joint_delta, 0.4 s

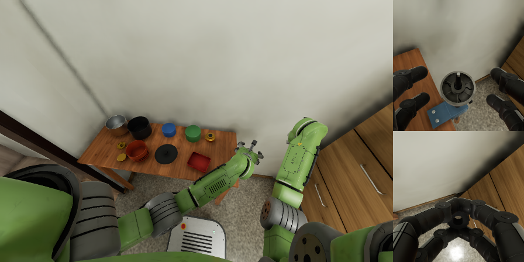R joints 21 -19 77 60 135 100 -129, 558 -445 1029, 43 -42 -80, -33 -90 29, 0, tips 19 -3 145, 18 3 146, -18 3 145, -18 -4 146. L joints -52 -21 77 43 141 60 -77, 502 -221 967, 68 -39 -62, -49 -87 0, 74, tips 18 45 147, 18 -45 146, -18 -45 146, -18 45 146. Torso joints 753. Base. Head 9 52. Camera 107 9 1593, 61 9 -78, 15 -99 0

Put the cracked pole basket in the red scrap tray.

R500499501501500500500501t499505498i500493497m500494497r500506497 L514572439454516453515501t500501500i500500500m500500500r500500500 B500500500 E500500
